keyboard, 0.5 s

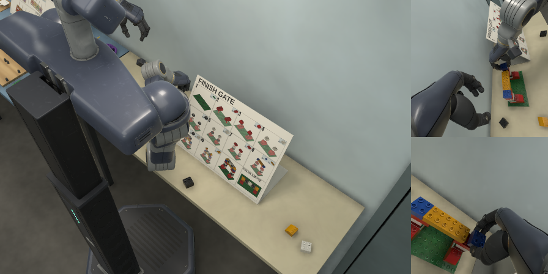R -119 1194 1115, 0 100 -1, 65 1 76, 26, tips 16 26 124, 24 66 125, 6 66 125, -10 43 56, -22 42 51. L -274 1016 1245, 0 100 0, -97 0 22, 42, tips 15 -18 125, 24 -75 125, 6 -75 125, -10 -41 66, -21 -39 59. Base. Camera 1328, 0 80 60, 100 1 0

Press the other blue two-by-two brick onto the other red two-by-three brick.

R> a1 f3 w1 x15
